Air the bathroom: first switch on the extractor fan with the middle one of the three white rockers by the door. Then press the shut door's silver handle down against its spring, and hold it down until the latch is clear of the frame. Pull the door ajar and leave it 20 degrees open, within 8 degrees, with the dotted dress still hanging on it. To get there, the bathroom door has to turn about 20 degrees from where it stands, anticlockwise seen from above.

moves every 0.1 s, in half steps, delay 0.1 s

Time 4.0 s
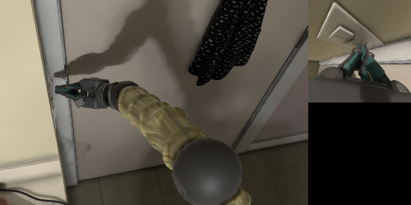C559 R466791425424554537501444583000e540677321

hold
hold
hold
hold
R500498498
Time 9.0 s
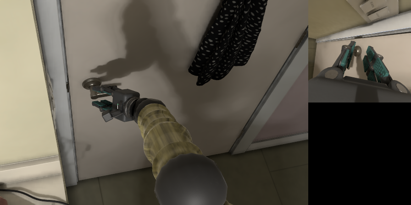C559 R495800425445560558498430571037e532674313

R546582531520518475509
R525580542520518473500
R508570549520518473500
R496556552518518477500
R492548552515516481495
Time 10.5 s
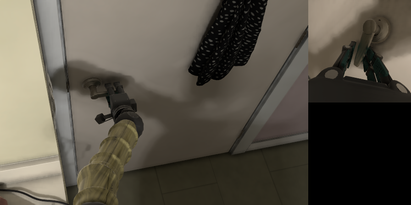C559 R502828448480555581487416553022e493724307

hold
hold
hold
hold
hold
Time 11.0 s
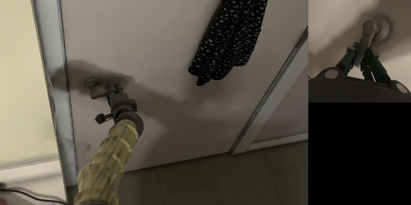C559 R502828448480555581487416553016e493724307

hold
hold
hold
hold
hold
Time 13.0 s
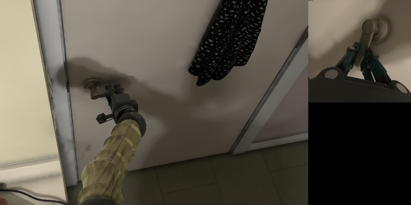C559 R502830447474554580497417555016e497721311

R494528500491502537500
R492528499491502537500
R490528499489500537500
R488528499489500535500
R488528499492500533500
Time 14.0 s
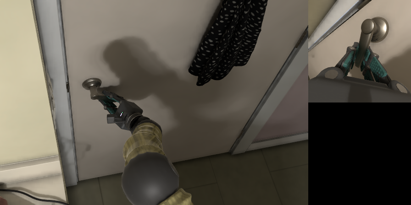C559 R498838446446541573540436565016e520718332

R504514470498496502500
R509512459498494500500
R514512447498492498500
R518512439498490496500
R525510434500490494500
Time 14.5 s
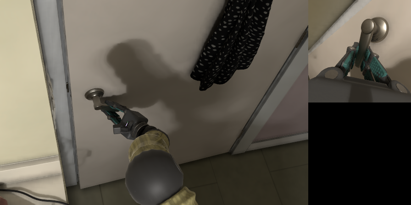C559 R501838436440539569537437568016e521715332

R529508432501488490500
R537502433506488478500
R543496433510490469500
R545494435515490465500
R545492437515490465500
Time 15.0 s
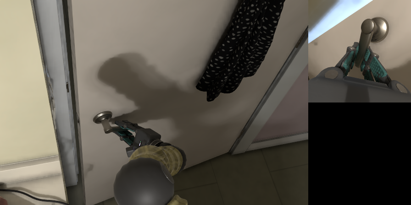C559 R512836417439546564517428568016e516709325

R544490441517490465500
R544488447519490465500
R540488453518492467500
R535486460518492467500
R530486468518494469500
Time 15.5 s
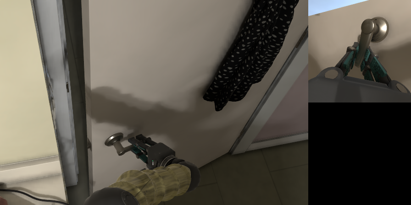C559 R523831401447553566487418556016e501708309

R526488474516496475500
R519494481511498483500
R513496489509498489500
R506496494
hold
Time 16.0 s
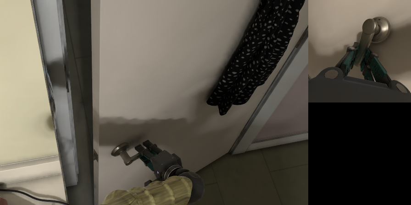C559 R528828396453555570470416546016e491713298

R504498500
hold
hold
hold
R502498500
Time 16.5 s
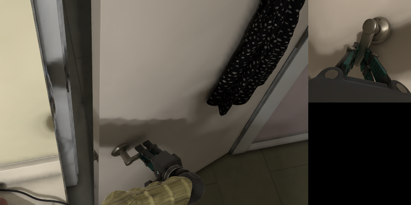C559 R528828396454555570470416546016e491713298

hold
hold
hold
hold
hold
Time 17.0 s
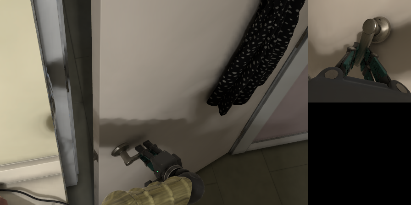C559 R528828396454555570470416546016e490713298

hold
R504498500500500500524
hold
hold
hold
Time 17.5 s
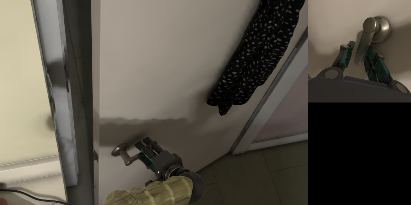C559 R529828396454555570470416546041e491713298

R502496494502500500521
R509490485
R518482471500500500532
R527474460
R532472450500500500534
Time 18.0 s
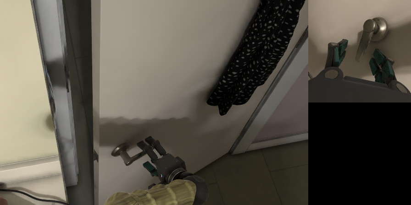C559 R533825390454554570470416546084e491710296

R536472444
R534476448500500500517
R527484460
R518490473
R509496489
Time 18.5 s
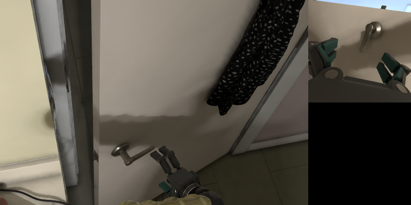C559 R540820379454554570470416546112e491706293

hold
hold
hold
hold
hold
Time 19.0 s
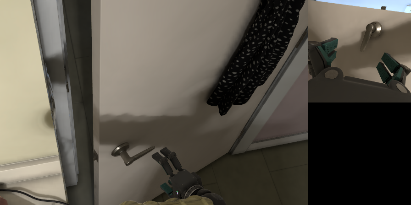C559 R541819378454554570470416546112e491706293

hold
hold
hold
hold
hold
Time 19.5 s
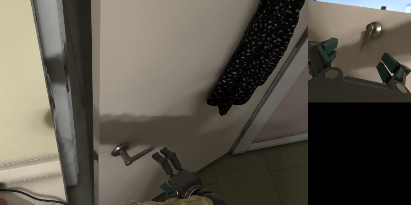C559 R541819378454554570470416546112e491706293

hold
hold
hold
hold
hold
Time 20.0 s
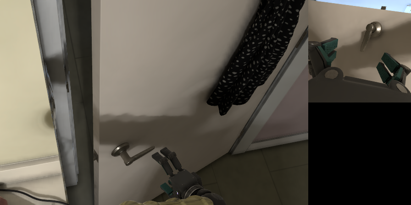C559 R541819378454554570470416546112e491706293

hold
hold
hold
hold
hold
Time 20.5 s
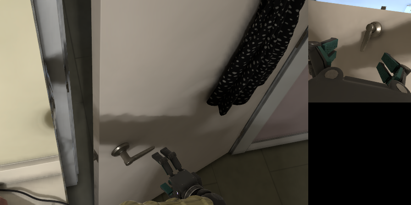C559 R541819378454554570470416546112e491706293

hold
hold
hold
hold
hold
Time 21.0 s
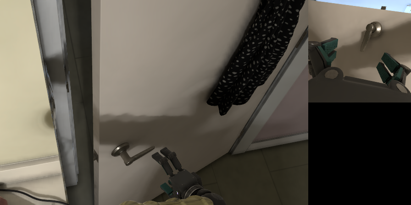C559 R541819378454554570470416546112e491706293

hold
hold
hold
hold
hold
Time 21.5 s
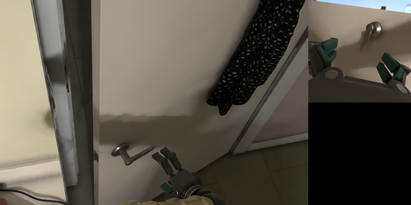C559 R541820378454554570470416546112e491706293

hold
hold
hold
hold
hold
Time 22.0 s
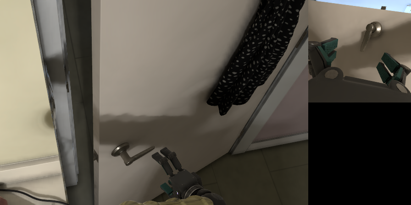C559 R541819378454554570470416546112e491706293

hold
hold
hold
hold
hold
